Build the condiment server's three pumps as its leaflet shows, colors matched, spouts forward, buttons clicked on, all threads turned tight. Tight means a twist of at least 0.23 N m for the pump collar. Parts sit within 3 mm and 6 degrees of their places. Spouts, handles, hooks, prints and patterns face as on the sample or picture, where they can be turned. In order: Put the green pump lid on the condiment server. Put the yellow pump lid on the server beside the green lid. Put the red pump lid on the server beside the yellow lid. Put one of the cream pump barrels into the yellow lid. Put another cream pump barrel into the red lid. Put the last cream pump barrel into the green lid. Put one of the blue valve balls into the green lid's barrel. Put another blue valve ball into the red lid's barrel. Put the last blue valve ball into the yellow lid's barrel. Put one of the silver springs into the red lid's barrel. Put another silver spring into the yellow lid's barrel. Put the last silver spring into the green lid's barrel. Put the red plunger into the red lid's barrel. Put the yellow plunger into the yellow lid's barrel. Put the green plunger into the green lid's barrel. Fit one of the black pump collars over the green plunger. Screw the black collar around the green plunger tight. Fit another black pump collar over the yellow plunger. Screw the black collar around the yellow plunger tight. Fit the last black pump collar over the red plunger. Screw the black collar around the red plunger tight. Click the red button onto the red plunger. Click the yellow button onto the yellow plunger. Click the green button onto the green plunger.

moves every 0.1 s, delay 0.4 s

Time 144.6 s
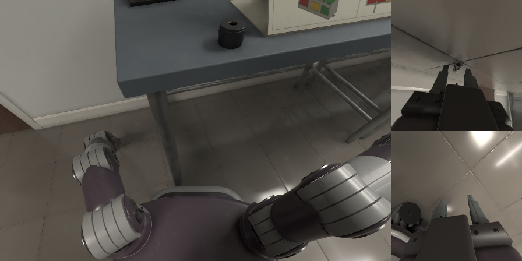C555 R610691292500600500596500473052e596565285 L363728384442571540442500418040e417630326 E500555

L500503500
L500503500
L500502500
L500503500
L500499500
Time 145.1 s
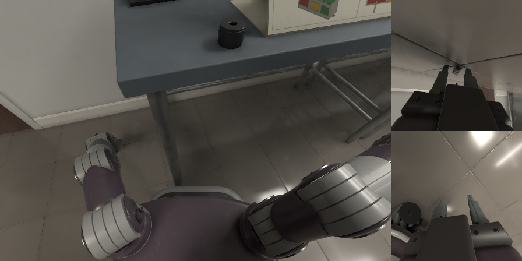C555 R610691292500600500596500473052e596565285 L363730384442571540442500418040e417632325 E500555

hold
hold
hold
hold
hold
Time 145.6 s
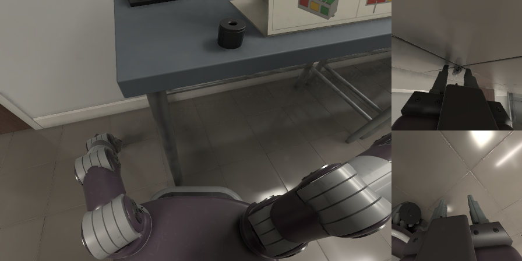C555 R610691292500600500596500473052e596565286 L363730384443571541442500418040e417633325 E500555

L500499500500500500472
L500498500
hold
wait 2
L500494500501500501495
L500488500
